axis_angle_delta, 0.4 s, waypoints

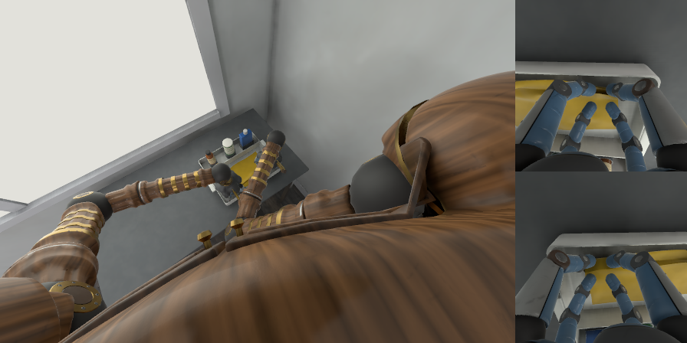R 484 -225 35, 5 10 -99, 50 86 11, 32, tips 0 -26 179, 25 0 179, 0 26 179, -27 0 179. L 424 -1 35, 9 -6 -99, -86 51 -11, 31, tips 0 26 179, 26 0 179, 0 -25 179, -25 0 179. Base. Camera 92 -20 942, 38 -15 -91, -36 -93 0

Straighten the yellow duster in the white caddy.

right position: 0.2 0.0 1.4; gripper: 3.3; thumb: 0.0 0.0 0.0; index: 0.1 0.0 0.0; middle: 0.0 0.1 0.0; ring: 0.1 0.0 0.0
left position: 0.1 0.0 1.3; rotation: 0.24 0.97 -0.03 0.3; gripper: 3.2; thumb: 0.0 0.0 0.0; index: 0.1 0.0 0.0; middle: 0.0 -0.1 0.0; ring: -0.1 0.0 0.0
base: 0.0 0.0 0.0
